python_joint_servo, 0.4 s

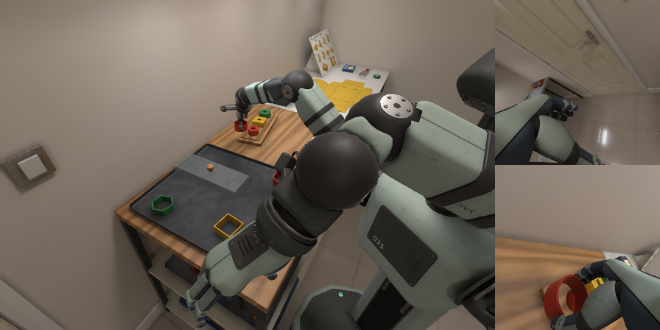R joints 154 38 -60 77 20 -28 29, 236 -769 974, 1 -1 -100, -31 -95 1, 55, tips 12 5 104, 20 72 105, 5 73 105, -8 36 47. L joints 156 -1 55 61 73 -42 -30, 519 40 1224, 0 0 -100, -100 0 0, 81, tips 13 10 103, 18 -89 104, 3 -89 105, -11 -90 102. Torso joints 651. Base. Camera 557 188 1547, -27 -73 -63, -94 35 0
right.servo_j([2.680, 0.657, -1.043, 1.338, 0.355, -0.493, 0.507])
right.gripper.move(0.055)
right.move_thumb(0.012, 0.005, 0.104)
right.move_index(0.020, 0.072, 0.105)
right.move_middle(0.005, 0.073, 0.105)
right.move_ring(-0.008, 0.036, 0.047)
left.servo_j([2.719, -0.025, 0.956, 1.071, 1.267, -0.733, -0.520])
left.gripper.move(0.081)
left.move_thumb(0.013, 0.010, 0.103)
left.move_index(0.018, -0.089, 0.104)
left.move_middle(0.003, -0.089, 0.105)
left.move_ring(-0.011, -0.090, 0.102)
torso.move(0.651)
base.move(0.000, 0.000, 0.000)

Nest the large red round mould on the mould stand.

right.servo_j([2.700, 0.823, -1.158, 1.165, 0.365, -0.555, 0.513])
right.gripper.move(0.040)
right.move_thumb(0.013, 0.018, 0.104)
right.move_index(0.020, 0.066, 0.105)
right.move_middle(0.005, 0.067, 0.105)
left.servo_j([2.717, -0.025, 0.955, 1.070, 1.266, -0.733, -0.521])
